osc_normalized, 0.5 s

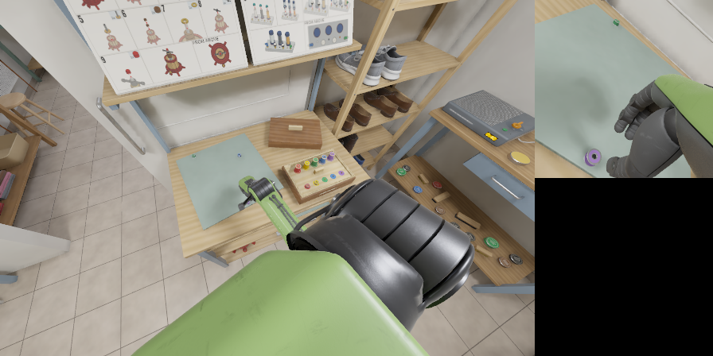R 441 -180 938, 0 -1 -100, 100 -6 0, 29, tips 15 25 125, 24 69 125, 7 69 125, -10 40 66. Base. Camera 105 -41 1646, 43 -31 -85, -59 -81 0

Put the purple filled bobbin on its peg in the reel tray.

[-0.015, 0.052, -0.244, 0.021, 0.003, 0.017, 0.18, -0.001, -0.025, 0.001, 0.000, 0.027, -0.005, 0.000, 0.037, 0.000, 0.000, 0.000, 0.000, 0.000, 0.000, 0.000]
